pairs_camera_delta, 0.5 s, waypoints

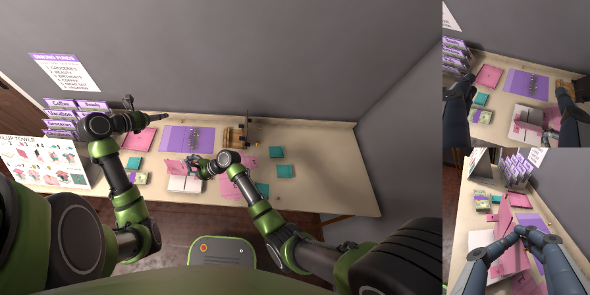R -152 70 882, -71 -20 67, 32 -95 6, 0, tips 0 -4 142, 12 5 146, -12 8 147. L -292 -118 742, -7 -26 96, 99 -9 5, 126, tips 0 75 145, 12 -74 147, -12 -74 147. Base. Camera 1006, 0 -50 -87

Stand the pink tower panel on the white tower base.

R: position x=-1 y=-1 z=-1 rotation rx=+0.0 ry=+0.0 rz=-0.1 thumb thumb_x=+0 thumb_y=+17 thumb_z=-9 index index_x=+0 index_y=-17 index_z=-10 middle middle_x=+0 middle_y=-23 middle_z=-13 | L: position x=-1 y=+0 z=+0 | base forward=+0 left=+0 turn_left=+0.0
